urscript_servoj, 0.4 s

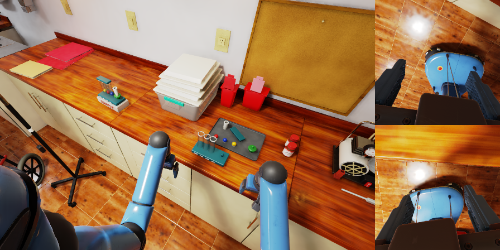R joints -10 6 113 0 -110 10, 477 -145 105, 15 3 -99, 0 -100 -3, 78. L joints 3 9 104 0 -113 -3, 479 237 81, 0 0 -100, 0 -100 0, 94. Torso joints 802. Base. Camera 108 22 829, 66 19 -73, 28 -96 0
servoj([-0.1738, 0.0973, 1.9647, 0.0028, -1.9118, 0.1747]) # right
rq_move(42) # right
servoj([0.0532, 0.1543, 1.8222, 0.0000, -1.9769, -0.0531]) # left
rq_move(0) # left
set_torso([0.802])
set_base([0.000, 0.000, 0.0000])

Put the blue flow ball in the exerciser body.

servoj([-0.1758, 0.0875, 2.0284, -0.0007, -1.9133, 0.1751]) # right
rq_move(145) # right
set_base([0.000, 0.000, 0.0001])
